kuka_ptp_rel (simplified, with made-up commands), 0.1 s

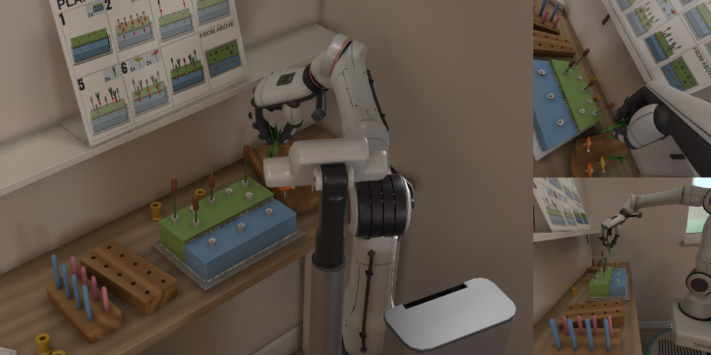R joints 21 -8 96 15 76 -100, 573 -67 218, 25 -12 -96, 70 71 9, 8, tips 22 52 176, 34 81 178, 8 82 178, -14 58 82, -31 58 74. Torso joints 301. Base. Camera -924 670 1292, 74 -35 -58, -43 -90 0

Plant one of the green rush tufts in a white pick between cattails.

PTP_REL {A1 -3.80, A2 -2.08, A3 1.17, A4 -3.27, A5 -3.48, A6 9.00}
GRIP(0.0)
